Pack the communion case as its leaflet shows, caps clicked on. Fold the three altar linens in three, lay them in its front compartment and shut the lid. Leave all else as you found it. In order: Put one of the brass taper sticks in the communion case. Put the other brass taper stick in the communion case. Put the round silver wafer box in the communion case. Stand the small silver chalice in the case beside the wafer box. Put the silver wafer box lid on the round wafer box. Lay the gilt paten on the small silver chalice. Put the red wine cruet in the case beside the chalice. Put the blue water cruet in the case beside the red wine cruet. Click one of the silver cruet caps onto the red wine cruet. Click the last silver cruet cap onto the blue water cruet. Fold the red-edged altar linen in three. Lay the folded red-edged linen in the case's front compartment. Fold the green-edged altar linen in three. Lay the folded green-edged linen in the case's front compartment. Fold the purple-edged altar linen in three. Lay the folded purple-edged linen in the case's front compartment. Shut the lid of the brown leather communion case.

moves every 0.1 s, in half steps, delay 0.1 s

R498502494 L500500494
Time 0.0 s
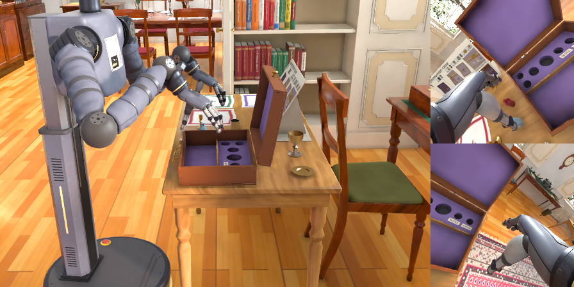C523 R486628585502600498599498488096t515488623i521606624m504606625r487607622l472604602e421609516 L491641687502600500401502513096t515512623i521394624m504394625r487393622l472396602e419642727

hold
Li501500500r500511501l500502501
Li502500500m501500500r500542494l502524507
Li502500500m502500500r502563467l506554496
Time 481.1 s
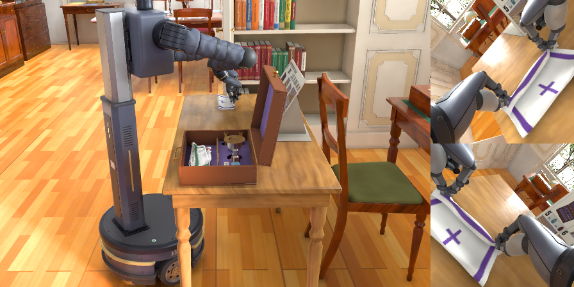C523 R523676810501600500596499528000t515538625i524549625m507549626r490543556l478542551e532606732 L520675853500600500405500532000t516462626i523455624m508450627r490457556l478458551e419627864

R492500500 L494500500
R490500498 L490500500
R486500498 L486500500
R484500500 L484502500
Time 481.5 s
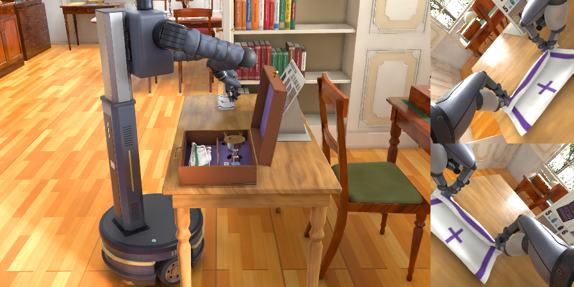C523 R521676810501600501596499528000t515538625i524549625m507549626r490543556l478542551e532606733 L519675854500600500405500532000t516462626i523455624m508450627r490457556l478458551e417627865

R482500500 L484502500
R482502500 L484502500
R480502500 L484504500
R480504500e496500512 L484506498
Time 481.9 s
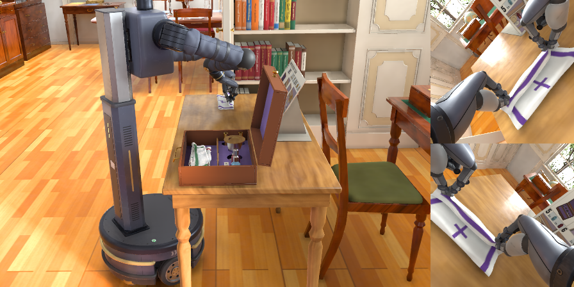C523 R517676810501600500596499528000t515538625i524549625m507549626r490543556l478542551e531608735 L515676854500600500405500532000t516462626i523455624m508450627r490457556l478458551e414627866

R482508500 L484508498
R484508500 L486508500
R484510498 L488510500
R486512498 L488512500
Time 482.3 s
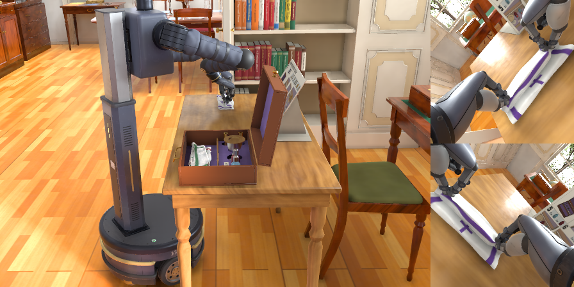C523 R513678810501600501596499528000t515538625i524549625m507549626r490543556l478542551e530609737 L512678854500600500405500531000t516462626i523455624m508450627r490457556l478458551e411628866

R488512498 L490510500
R490510500 L494508500
R494506500 L496506500
R498502500
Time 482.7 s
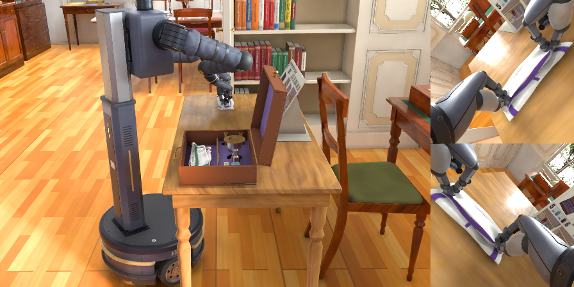C523 R510680810501600500596499528000t515538625i524549625m507549626r490543556l478542551e529610737 L510680854500600500405500532000t516461626i523455624m508450627r490457556l478458551e409628866

hold
hold
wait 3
R500496500 L500496500
R502492500 L502492500
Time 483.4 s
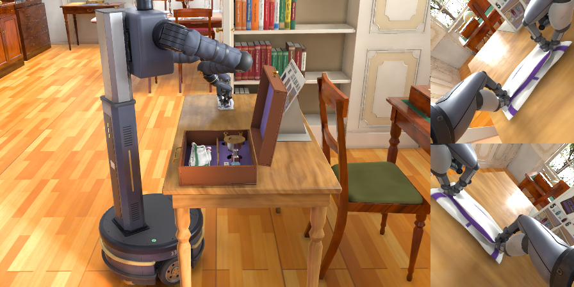C523 R510680810501600500596499528000t515538625i524549625m507549626r490543556l478542551e529610737 L510680854500600500405500532000t516461626i523455624m508450627r490457556l478458551e409628866

R504488500 L502488500
R502484498 L502486498
R502484498 L502484500
R502486500 L502486500
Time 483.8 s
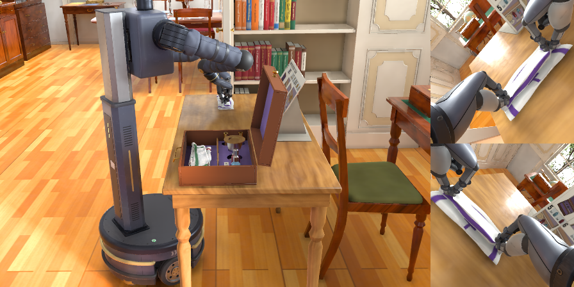C523 R511677810501600501596499528000t515538625i524549625m507549626r490543556l478542551e530609737 L511677853500600500405500532000t516461626i523455624m508450627r490457556l478458551e409627866

R500490500 L500488500
R496496500 L498494500
R492498500 L494498500
R488500500 L490498500
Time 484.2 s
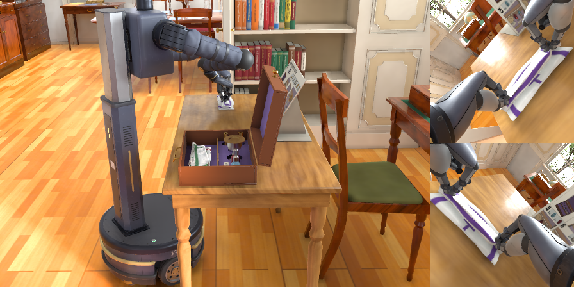C523 R510675810501600500596499528000t515538625i524549625m507549626r490543556l478542551e530609737 L510675854500600500405500532000t516461626i523455624m508450627r490457556l478458551e409627867

R486500500 L488498500
R486500500 L488500498
R488500500 L490500500
R492500498 L492500500
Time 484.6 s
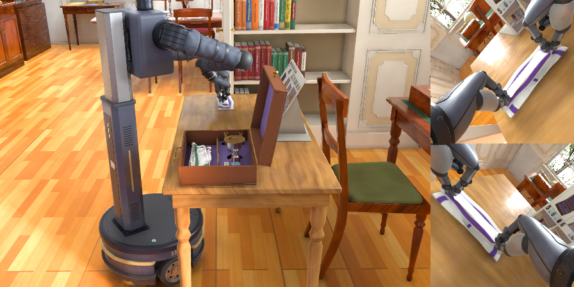C523 R507676810501600500596499528000t515538625i524549625m507549626r490543556l478542551e529610738 L508675854500600500405500532000t516461626i523455624m508450627r490457556l478458551e406627867

R494500498
L498500500
hold
hold
hold
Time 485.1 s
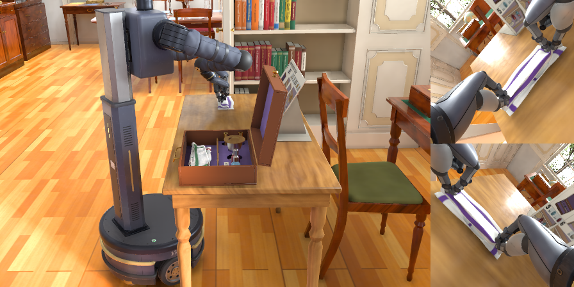C523 R507676809501600500596499528000t515538625i524549625m507548626r490543556l478542551e528610738 L507675854500600500405500532000t516461626i523455624m508450627r490457556l478458551e406626868

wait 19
R502500500 L502500500
R506502500e502492502 L506502500
R508502500 L508504500
R508504500 L508504500
R510506500 L510506500
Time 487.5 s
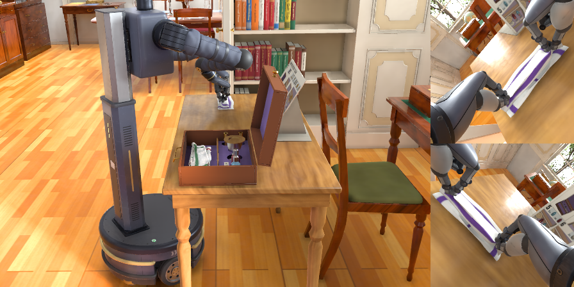C523 R508676810501600500596499528000t515538625i524549625m507548626r490543556l478542551e529609738 L508676854500600500405500532000t516461626i523455624m508450627r490457556l478458551e407627867

R510508500 L510508500
R510510500 L510510498
R508510498 L508510498
R506510498 L506510500
